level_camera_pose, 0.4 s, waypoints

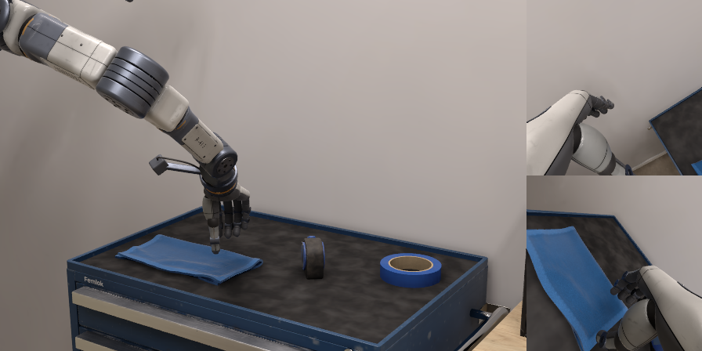R -88 536 1537, 0 100 6, 12 -6 99, 56, tips 15 11 124, 21 82 125, 4 83 125, -12 83 122, -28 85 109. L -228 107 1793, 0 100 0, -56 0 -83, 96, tips 15 12 123, 21 -106 124, 4 -106 125, -13 -107 122, -28 -104 102. Camera 611, 0 26 97, 100 1 0
R478634634500600506512494599056t500500500i500500500m500500500r500500500l500500500 L443527698500600500444500417096t500500500i500500500m500500500r500500500l500500500

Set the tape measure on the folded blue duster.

R492630635501600504553496585057r500499500
